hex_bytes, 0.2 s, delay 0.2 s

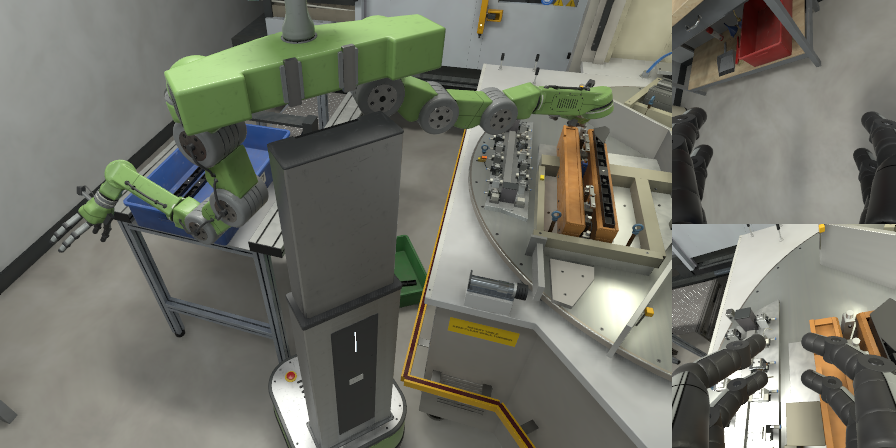R 714 790 1339, 13 60 79, 92 22 -32, 30, tips 18 -23 147, 18 23 147, -18 23 146, -18 -23 146. L -789 917 958, -66 71 -25, 27 54 80, 126, tips 18 74 147, 18 -74 147, -18 -74 147, -18 74 147. Camera 1918, -3 68 73, 100 4 0

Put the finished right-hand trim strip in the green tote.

75A9B36BC7118317DCC3F8008008008008008008008008008008008007FC7FB7FE800800800000800800800800800800800800800800800800
